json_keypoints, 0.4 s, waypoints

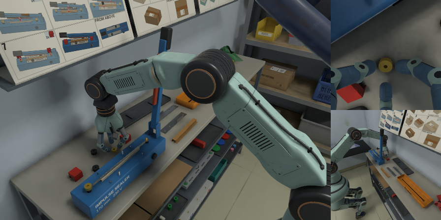R 585 58 875, 0 -5 -100, 87 49 -3, 30, tips 0 -23 146, 20 11 147, -19 11 146. Base. Camera 51 498 1489, 47 -68 -57, -82 -58 1
{"arm": {"points": [585.7, 63.8, 994.5, 563.8, 45.8, 875.3, 607.0, 70.2, 874.0], "thumb": [0.0, -22.9, 146.3], "index": [20.1, 11.4, 146.7], "middle": [-19.4, 11.2, 146.3]}, "base": [0.0, 0.0, 0.000]}

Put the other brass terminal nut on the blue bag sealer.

{"arm": {"points": [584.2, 63.7, 975.0, 562.5, 45.7, 855.7, 605.7, 70.0, 854.5], "thumb": [0.0, -22.2, 146.1], "index": [19.4, 11.3, 146.6], "middle": [-18.9, 10.9, 146.2]}}
